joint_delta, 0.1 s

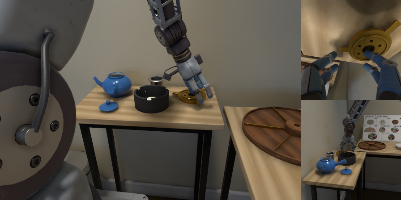R joints 14 41 106 -53 28 14, 874 -241 42, 14 -43 -89, 95 32 0, 66, tips 18 -41 147, 18 41 147, -18 41 146, -18 -41 146. Torso joints 337. Camera 179 -181 357, 88 16 -45, 16 -99 -5

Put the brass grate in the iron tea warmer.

R500513499481493522501t500500500i500501500m500500500r500500500
